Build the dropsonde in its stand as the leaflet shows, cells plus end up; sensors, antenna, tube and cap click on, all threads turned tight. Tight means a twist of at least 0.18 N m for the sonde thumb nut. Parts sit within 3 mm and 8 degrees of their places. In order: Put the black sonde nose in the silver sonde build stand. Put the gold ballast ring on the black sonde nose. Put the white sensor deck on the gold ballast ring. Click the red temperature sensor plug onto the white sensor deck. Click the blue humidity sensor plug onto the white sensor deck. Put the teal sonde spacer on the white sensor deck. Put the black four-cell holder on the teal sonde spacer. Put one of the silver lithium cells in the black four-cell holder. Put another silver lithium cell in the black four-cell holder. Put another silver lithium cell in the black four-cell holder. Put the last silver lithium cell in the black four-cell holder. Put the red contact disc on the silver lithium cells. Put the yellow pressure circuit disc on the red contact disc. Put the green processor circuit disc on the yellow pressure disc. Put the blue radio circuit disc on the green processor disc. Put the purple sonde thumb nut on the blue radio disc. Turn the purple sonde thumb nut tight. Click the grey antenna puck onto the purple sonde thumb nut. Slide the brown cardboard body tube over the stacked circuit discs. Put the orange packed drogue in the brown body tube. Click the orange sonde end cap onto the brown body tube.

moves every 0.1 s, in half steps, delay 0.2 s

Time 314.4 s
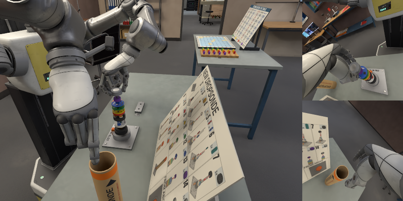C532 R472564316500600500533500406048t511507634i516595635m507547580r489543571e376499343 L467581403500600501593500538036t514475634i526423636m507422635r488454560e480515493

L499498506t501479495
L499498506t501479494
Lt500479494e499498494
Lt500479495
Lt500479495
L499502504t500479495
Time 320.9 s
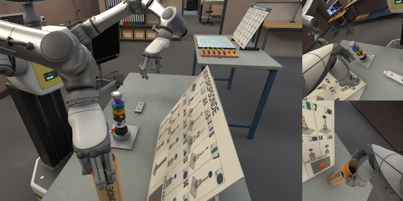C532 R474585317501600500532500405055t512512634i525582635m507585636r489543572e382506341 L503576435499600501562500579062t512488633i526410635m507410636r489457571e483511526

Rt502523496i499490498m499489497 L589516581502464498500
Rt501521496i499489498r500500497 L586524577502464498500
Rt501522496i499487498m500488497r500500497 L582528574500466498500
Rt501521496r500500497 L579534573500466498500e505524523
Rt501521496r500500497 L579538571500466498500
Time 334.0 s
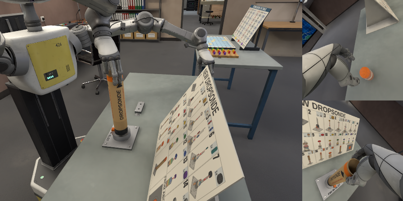C532 R467569404500600500536500407050t513516634i526582635m508583636r489547560e398481377 L576608499501600500464500593062t512488633i526410635m507410636r489457571e489541548

Rt498523496
Rt498523496
Rt498523496
Rt499526495i498487498m499488497
Rt500534491i498483496m499484495
R496500499t500535491i498482496m499483495
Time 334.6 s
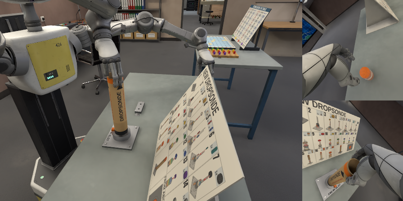C532 R467571404500600500536500407050t513516634i526582635m508583636r489547560e398481377 L576608499501600500464500593062t512488633i526410635m507410636r489457571e489541548

R496504499t500536491i498481496m500482495
R498510498t500536491
R498514500t500536491
R496514501t500536491
R496520499t500536491
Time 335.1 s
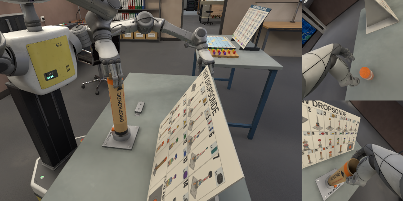C532 R467572404500600499536499407049t513516634i526582635m508582635r489547560e399482377 L576608499501600500464500593062t512488633i526410635m507410636r489457571e489541548

R497526497500500500500t500536491m499483495e514508507
Rt503537491m498482495
Rt503536491
R500524498t503536491
Rt503537491
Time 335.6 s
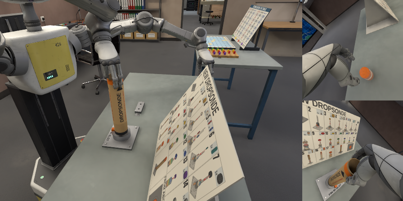C532 R467573404501600499536499407049t513516634i525582635m507582635r489547560e399482378 L576608499501600500464500593062t512488633i526410635m507410636r489457571e489542548

Rt503537491
R498522498t503534492i499483497m500484496 L498500498
R498516498t502528495i499487498m500487497 L495514497
R498508498t502521497i499490499m500490498 L493532495
R498500498t501508499i499496499m500496499 L489546496500498502500
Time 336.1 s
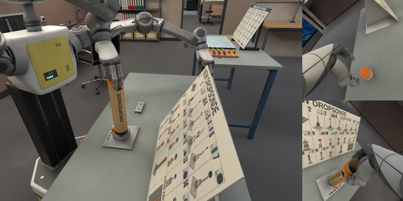C532 R467573404501600499536499407049t513516634i525581635m506582635r489547560e399482378 L576608499501600500464500593062t512488633i526410635m507410636r489457571e489542548

R498492498t500501500i499500500m500499500 L487552497t500498501i500502500m500502500
R496492499t500500499i500501500m500501500 L489546496t500496500
Rt500501500 L491538498t501492500i499504500m500503499r500500498
Rt500501500i500501500m500501500 L494530499t500498500i500502500m500502500r500500501
R496494499t500498500i500502500m500502500 L494528501t500497500i500505500m500505500r500500501
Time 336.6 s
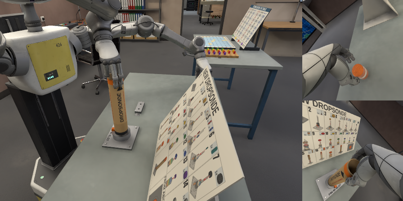C532 R467572404500600499536499407054t512513634i525583635m506583635r489547560e399482378 L574621498500600500463500593058t513486634i526411635m507411635r489457571e489547549

R498478498t499495500i500507500m500507500r500499503 L496518499t501497500i500505500
R498460498t499494500i500509500m500510500r500498506 Li500505500m500505500
R493448495500498500500t499497500i500506500m500507500r500497507 Lt501497500i500505500m500505500
R487446486500494500500r500498507 Lt500497500i500505500m500505500
R479462468500488500500m501500500 Lt501497500i500505500m500505500
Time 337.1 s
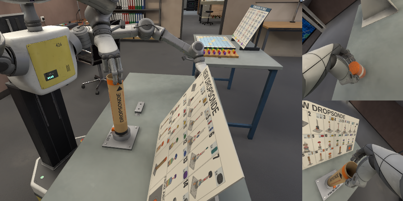C532 R467566404500600499536499407067t512508634i525591635m506592635r489545565e397480377 L574627498500600500463500593046t514480634i526418635m507418635r489457571e489550549

R470484445500480500500t500501500r500500503e445502446 Lt500501500i500499500m500502500
R456496421500470500500e424512422 Lt500496500i500501500r500500499
R447500405500464500500e405528404 Lt501491499i499503499m500503499r500500497
R441502398500460500500e392542399 Lt501487498i499506499m500504498
R441504396500460500500e385556402 Lt501489498m500505498r500500497
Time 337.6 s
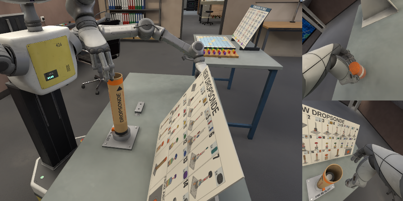C532 R459559390501600499553499415067t512509634i525592635m507593635r489543571e381479365 L574627498500600500463500593043t514480634i526421636m507421636r489457571e489550549

R444504404500462500500e388564418 Lt501488498i500507499m500506498r500500497
R450502411500466500500e395566433 Lt501489498r500500497
R460502431498474500500 Lt501489498r500500497
R471502453498482500500 Lt501488498m500506499r500499497
R485500477500490500500 Lt501488498r500499497
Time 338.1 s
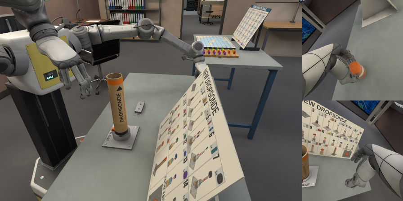C532 R445560364501600500579499439067t512509634i525592635m507593635r489543571e350494341 L573627498500600500463500593041t514479634i526422635m507421635r489457566e489551549

Lt501488498r500499497
Lt501488498r500499498
Lt501488498r500499498
Lt501488498r500499499
Lt501488498r500498499
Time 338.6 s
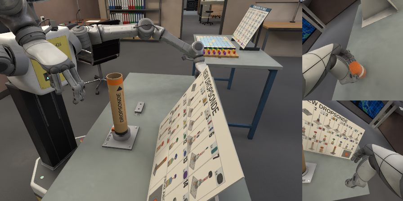C532 R443561360501600500583499444067t512509634i525592635m507593635r489543571e342500337 L573627498500600500463500593041t514479634i526422635m507421635r489455561e489551549

Lt501488498
R498498502 Lt501488498
Lt501488498
Lt501488498
Lt501488498
Lt501488498
L498488500
L496468501
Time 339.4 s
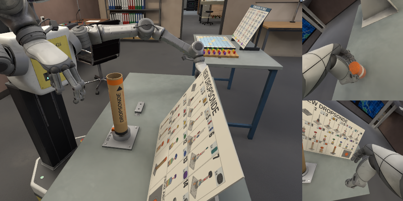C532 R443560360501600500583499444067t512509634i525592635m507593635r489543571e342500337 L573627498500600500463500593041t514479634i526422635m507421635r489453560e489551549

L491448496500502500500
L481436486500506500500
L463430469500512500500
L442430451500520500500
L428430440500524500500
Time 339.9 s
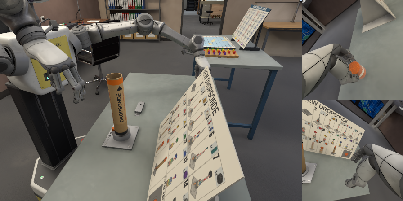C532 R443560360501600500583499444067t512509634i525592635m507593635r489543571e342500337 L571615495500600500466500594041t514479634i526422635m507421635r489453560e488544550

L422430433500526502500
L420428431500528502500
L420428431500528502500
L420426431500528502500
L419426430498528502500
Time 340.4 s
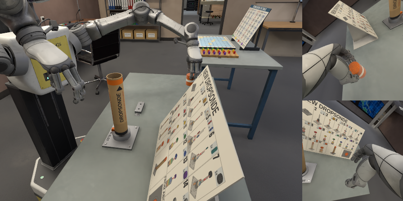C532 R443561360501600500583499444067t512509634i525592635m507593635r489543571e342500337 L552597479501600501489500599041t514479634i526422635m507421635r489453560e484528553

L420428431498528502500
L419428430500528502500
L419428430500528502500
L422426431498528502500e493462459
L422426431498528502500
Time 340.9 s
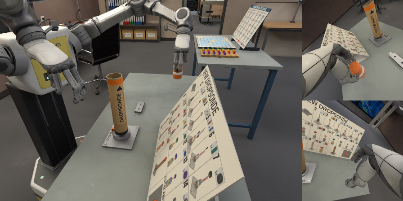C532 R443561360501600500583499444067t512509634i525592635m507593635r489543571e342500337 L531578460501600501514499599041t514479634i526422635m507421635r489453560e481516548

L420428431500528500500
L420430431500528500500
L417434430500528502500
L415440428500528502500
L413450427498530500500
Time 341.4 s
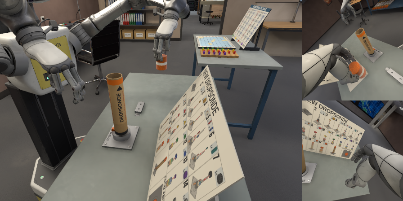C532 R443561360501600500583499444067t512509634i525592635m507593635r489543571e342500337 L509559441501600501540499592041t514479634i526422635m507421635r489453560e479506537

L412458423498532500500
L409468421500532502500e492486418
L407478422500530502500e490488414
L410484423498530500500e490496414
L418490432498528500500e488502419
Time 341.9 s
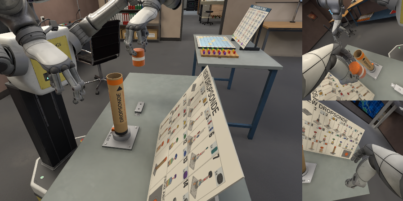C532 R443561360501600500583499444067t512509634i525592635m507593635r489543571e342500337 L485547419500600501565499576041t514479634i526422635m507421635r489453560e476500519

L433494447498524500500
L454506465500516500500
L476522483500508500500
L489526494498504500500
hold
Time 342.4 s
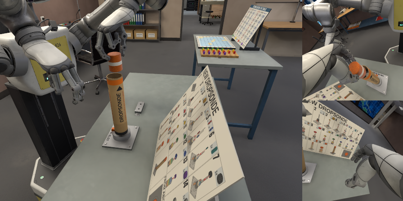C532 R443561360501600500583499444067t512509634i525592635m507593635r489543571e342500337 L468547404501600501579499561041t514479634i526422635m507421635r489453560e473499501

hold
hold
hold
hold
hold
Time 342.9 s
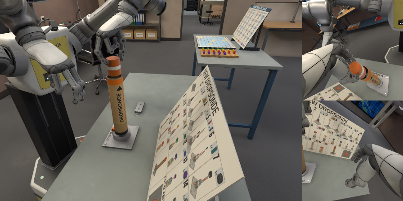C532 R443561360501600500583499444067t512509634i525592635m507593635r489543571e342500337 L467550403500600500580500560041t514479634i526422635m507421635r489453560e474500500

L501500506
L502500508
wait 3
L497498503
L491500504502500498500
L489502506503500495500
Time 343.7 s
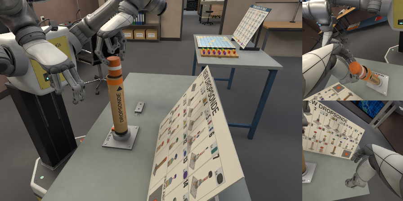C532 R443561360501600500583499444067t512509634i525592635m507593635r489543571e342500337 L467550404500600500580500560041t514479634i526422635m507421635r489453560e474500500

L493504506
L497506503
L500508502
L500508502
L498506502
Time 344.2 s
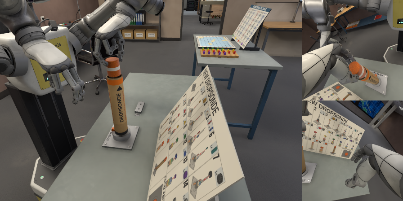C532 R443561360501600500583499444067t512509634i525592635m507593635r489543571e342500337 L466551404502600502580497560041t514479634i526422635m507421635r489453560e473500500

hold
L499500504
hold
L499498504
hold
hold
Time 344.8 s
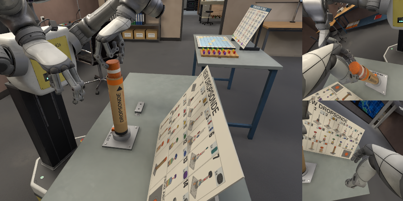C532 R443561360501600500583499444067t512509634i525592635m507593635r489543571e342500337 L466553404502600502580497560041t514479634i526422635m507421635r489453560e474500500

hold
L497498503
hold
L498498502
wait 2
L498516502
L499532504
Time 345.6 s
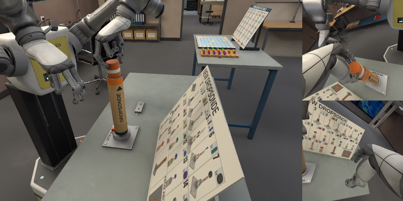C532 R443561360501600500583499444067t512509634i525592635m507593635r489543571e342500337 L466553404502600502580497560041t514479634i526422635m507421635r489453560e474500500

L499534504
L499528504t502491499i499505500m500505499
L497522503t501497500i500502500m500502500
L498518502t500501500i500500499m500499500
Li500499500
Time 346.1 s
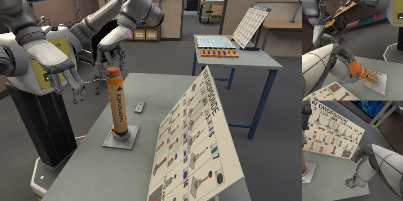C532 R443561360501600500583499444067t512509634i525592635m507593635r489543571e342500337 L466561404502600502580497560041t514479634i526421636m507421636r489453560e476503500

L499502504i500499500m500499500
Lt500501500i500498500m500498500
Lt500503500i500497500m500496500
Lt499507500i500493500m500491500r500502503
Lt499505500m500490500r500503507
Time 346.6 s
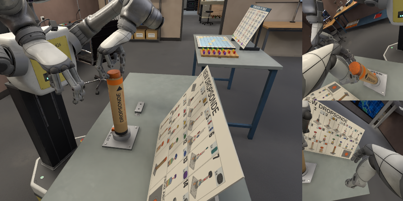C532 R443561360501600500583499444067t512509634i525592635m507593635r489543571e342500337 L466563404502600502580497560045t513481634i526419635m507420635r489453560e476504500

R498498502 Li499496500m500491500r500503507
Li499498500m500494500r500501506
Lr500500504
Lr500500503
Lt500499500m499500501
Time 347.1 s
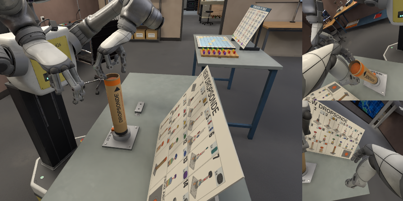C532 R443561360501600500583499444067t512509634i525592635m507593635r489543571e342500337 L466563404502600502580497560060t512487634i526412635m507409635r489456569e476504500

L498490502
L497472505m500501501r500500501
L495466515t499505500i500495500m500498500
L491478533t499507500i500493500m500496500
L488500556500502500500
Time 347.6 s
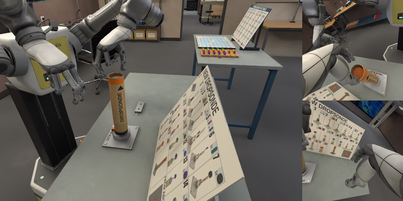C532 R443561360501600500583499444067t512509634i525592635m507593635r489543571e342500337 L466559404502600502580497560059t513486634i526412635m506409636r489456571e476503500

L484518577498504502500
L482534594498504502500e512504581
L477546603500504502500
L475556604500506502500
L478564599
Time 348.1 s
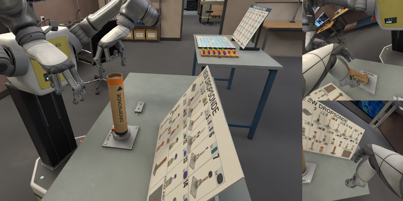C532 R443561360501600500583499444067t512509634i525592635m507593635r489543571e342500337 L462563423502600501581498558071t511493634i526405635m506405636r489456571e477501516

L481572590500504502500
L481580582500504502500
L483586573500504502500
L484588569
L484590567502504502500
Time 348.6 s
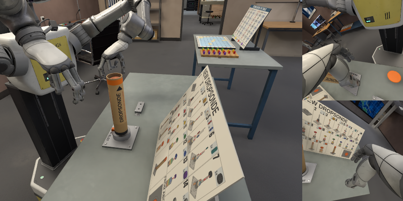C532 R443561360501600500583499444067t512509634i525592635m507593635r489543571e342500337 L456583447501600500584499555071t511493634i526405635m506405636r489456571e480508538

L486590567e510540535
L485588563500502500500e507540533
L484584561500502500500e505542534
L489570552500504500500e504536530
L490552539
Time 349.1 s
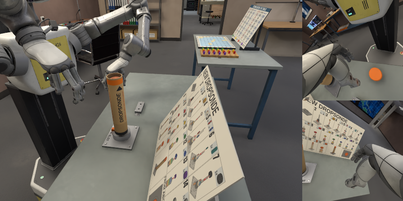C532 R443561360501600500583499444067t512509634i525592635m507593635r489543571e342500337 L452608464500600500585499553071t511493634i526405635m506405636r489456571e482520550

L493530524
L496512511
hold
hold
hold
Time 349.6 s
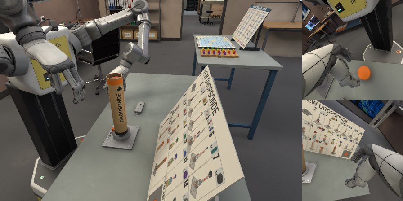C532 R443561360501600500583499444067t512509634i525592635m507593635r489543571e342500337 L451618472500600500586500552071t511493634i526405635m506405636r489456571e482526555

hold
hold
L500498498
hold
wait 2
L495516505
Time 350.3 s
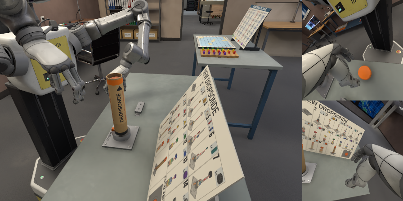C532 R443561360501600500583499444067t512509634i525592635m507593635r489543571e342500337 L451618471500600501586499552071t511493634i526405635m506405636r489456571e482526555

L494534510
L494548511498500500500
L494554511t500499500i500501500m501502500
L495548507t500497500
L497540505t500491500i500504500m500504499r500500498
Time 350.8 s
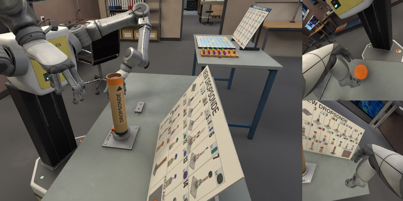C532 R443561360501600500583499444067t512509634i525592635m507593635r489543571e342500337 L450626473500600500586500552071t511493634i526405635m506405636r489456571e484530554

L498534502500500500500t500498500i500502500m500502500r500501500
L498530502t500497500i500505500m500505500r500500501
L498516500t501497500i500505500m500505500r500500501
Li500505500m500505500
Lt501497500i500505500m500505500
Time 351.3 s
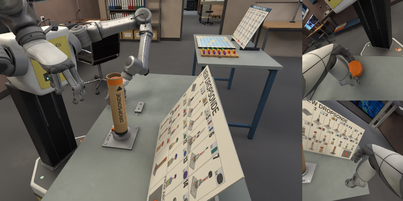C532 R443561360501600500583499444067t512509634i525592635m507593635r489543571e342500337 L450636474500600500586500551061t512487634i526410635m507411635r489457572e486537552

Lt501496500i500505500m500505500
Lt500501500i500505500m500505500
Lt500496500i500501500m500502500
Lt501487498i500504499m500504498r500500497
Lt502478497i499507499m500507498
Lt502477496i499510498m500510497r500500497
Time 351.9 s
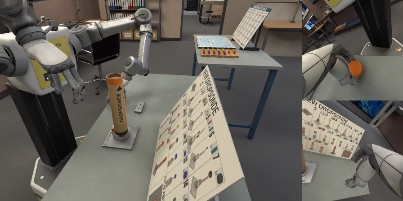C532 R443561360501600500583499444067t512509634i525592635m507593635r489543571e342500337 L450636474500600500586500551053t513486634i526417636m507417636r489457572e487538552

Lt502478496i499512498m499512497r500500497
L498496500t501478496r500500497
L498478500t501478496r500500497
L498456500t501478496r500499497
L501436494t501478496r500499497
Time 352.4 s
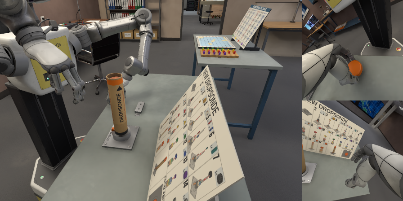C532 R443561360501600500583499444067t512509634i525592635m507593635r489543571e342500337 L450636474500600500586500552050t513483634i526416635m507416635r489456567e487537552

L502424483t501478496r500499497
L507410466500498500500t501478496r500499497
L510398451t501478496e491444475
L512392444500498500500t501478496r500499499e489440470
L512390442t501478496r500499499
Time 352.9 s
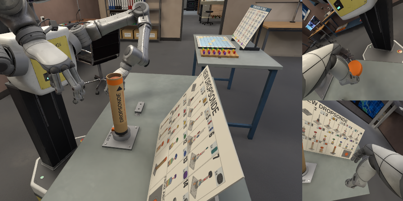C532 R443561360501600500583499444067t512509634i525592635m507593635r489543571e342500337 L451618469500600500585500552050t513483634i526416635m506417635r489455562e483527554

L512388442500498500500t501478496m500511498
L514388442t501478496
L514388442500498500500t501478496
L514390442500496500500t501478496
L514396433t501478496
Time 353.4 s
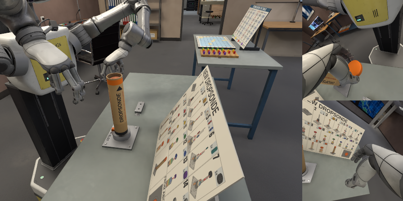C532 R443561360501600500583499444067t512509634i525592635m507593635r489543571e342500337 L454588454500600500585500553050t513483634i526416635m507417635r489454560e480512545

L518406422500496500500t501478496
L521422407t501478496e495470413
L525440396498496500500t501478496e496478398
L527460388498496500500t501478496
L525474390498496498500t501478496
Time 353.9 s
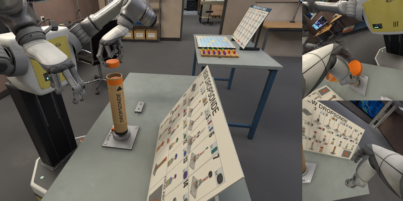C532 R443561360501600500583499444067t512509634i525592635m507593635r489543571e342500337 L459562434500600501583500556050t513483634i526416635m507417635r489454560e477502529

L522486405500496498500t501478496
L517496427500496498500t501478496
L511514457t501478496
L504528483498498498500t501478496
L502522498t501478496
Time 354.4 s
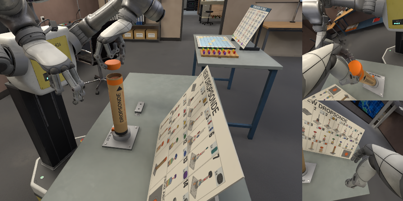C532 R443561359501600500583499444067t512509634i525592635m507593635r489543571e342500337 L465555407499600501581500558050t513483634i526416635m507417635r489454560e476502503

Lt501478496
Lt501478496
Lt501478496
L500500502t501478496
L500504502t501478496
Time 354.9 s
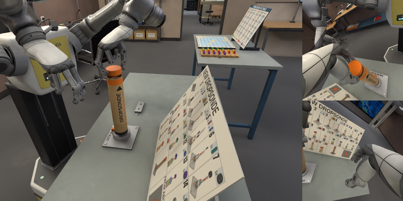C532 R443561360501600500583499444067t512509634i525592635m507593635r489543571e342500337 L466559404500600500581500559050t513483634i526416635m507417635r489454560e477504501

L498508502500500502500t501478496
L498506502t500478496
L498504502t500478496
L498502502t500478496
L498504502t500478496
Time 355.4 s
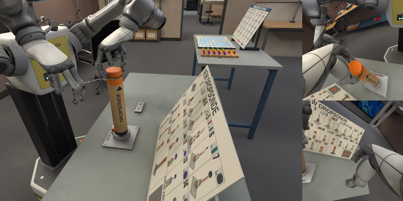C532 R443561360501600500583499444067t512509634i525592635m507593635r489543571e342500337 L466561404499600500581501559050t513483634i526416635m507417635r489454560e477505500

L498504502t500478496
L498504502t500478496
L499504504t500478496
Lt500478496
L498500502t500478496
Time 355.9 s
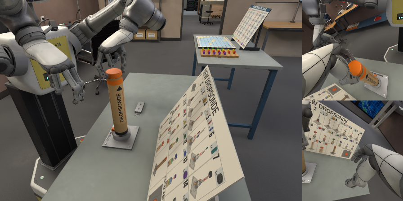C532 R443561360501600500583499444067t512509634i525592635m507593635r489543571e342500337 L466562404499600500581501559050t513483634i526416635m507417635r489454560e477505500

Lt500478496i498512499m500511497
Lt500478496
Lt500477496
Lt500477496
Lt500477496
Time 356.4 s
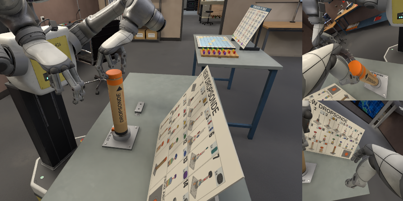C532 R443561360501600500583499444067t512509634i525592635m507593635r489543571e342500337 L466563404499600500581501559050t513483634i525417636m507417635r489454560e478506500

L499498504t500477495
L499498506t500477495
Lt500477496
Lt500478496
Lt500478496
Lt500477496
Lt501469493i499516497m500515496
Lt501465491i498518496m500517495
L498500502t502464490i498519496m500518495
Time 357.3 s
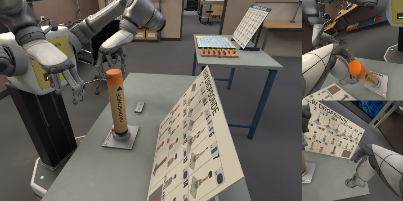C532 R443561360501600500583499444067t512509634i525592635m507593635r489543571e342500337 L466563404499600500581501559050t513483634i525417636m507417635r489454560e478506500

L498506502t502464490m499518495
L498512502t502464490
L499516504t502464490
L501520504t502464490
L501526504t502464490
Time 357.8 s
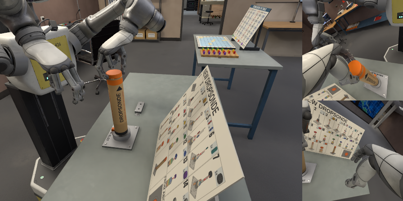C532 R443561360501600500583499444067t512509634i525592635m507593635r489543571e342500337 L466563404499600500581501559049t513483634i526417635m507417635r489454560e478506500

L501528504t503464490
Lt503464490
Lt503464491
Lt503464491
Lt503464491
